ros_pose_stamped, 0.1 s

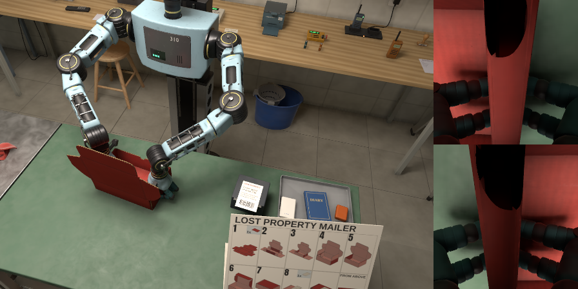R 529 -87 816, 0 0 -100, 4 100 0, 7, tips 19 -12 107, 19 11 106, -19 11 107, -19 -12 106. L 539 144 816, 0 -4 -100, 3 100 -4, 4, tips 19 12 106, 19 -8 103, -19 -8 104, -19 12 107. Base. Camera 1155 528 1882, -65 -19 -74, -33 94 5
right_pose: {position: {x: 0.5289, y: -0.0872, z: 0.8156}, orientation: {x: 0.020, y: 1.000, z: 0.000, w: 0.001}}
right_gripper: {position: 0.0066}
right_thumb: {thumb_x: 0.0186, thumb_y: -0.0120, thumb_z: 0.1074}
right_index: {index_x: 0.0186, index_y: 0.0107, index_z: 0.1065}
right_middle: {middle_x: -0.0186, middle_y: 0.0108, middle_z: 0.1066}
right_ring: {ring_x: -0.0186, ring_y: -0.0117, ring_z: 0.1064}
left_pose: {position: {x: 0.5388, y: 0.1445, z: 0.8162}, orientation: {x: -0.015, y: -1.000, z: 0.020, w: 0.000}}
left_gripper: {position: 0.0041}
left_thumb: {thumb_x: 0.0185, thumb_y: 0.0124, thumb_z: 0.1059}
left_index: {index_x: 0.0186, index_y: -0.0079, index_z: 0.1034}
left_middle: {middle_x: -0.0186, middle_y: -0.0083, middle_z: 0.1035}
left_ring: {ring_x: -0.0186, ring_y: 0.0117, ring_z: 0.1067}
base: {forward: 0.0000, left: 0.0000, turn_left: 0.000}

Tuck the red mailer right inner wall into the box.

right_pose: {position: {x: 0.5293, y: -0.0887, z: 0.8194}, orientation: {x: 0.019, y: 1.000, z: -0.001, w: 0.000}}
right_gripper: {position: 0.0068}
right_thumb: {thumb_x: 0.0186, thumb_y: -0.0115, thumb_z: 0.1075}
right_index: {index_x: 0.0186, index_y: 0.0116, index_z: 0.1062}
right_middle: {middle_x: -0.0186, middle_y: 0.0109, middle_z: 0.1066}
right_ring: {ring_x: -0.0186, ring_y: -0.0111, ring_z: 0.1068}
left_pose: {position: {x: 0.5395, y: 0.1414, z: 0.8223}, orientation: {x: -0.016, y: -1.000, z: 0.019, w: 0.000}}
left_gripper: {position: 0.0000}
left_thumb: {thumb_x: 0.0185, thumb_y: 0.0084, thumb_z: 0.1039}
left_index: {index_x: 0.0186, index_y: -0.0002, index_z: 0.0958}
left_middle: {middle_x: -0.0186, middle_y: 0.0005, middle_z: 0.0941}
left_ring: {ring_x: -0.0186, ring_y: 0.0017, ring_z: 0.0987}
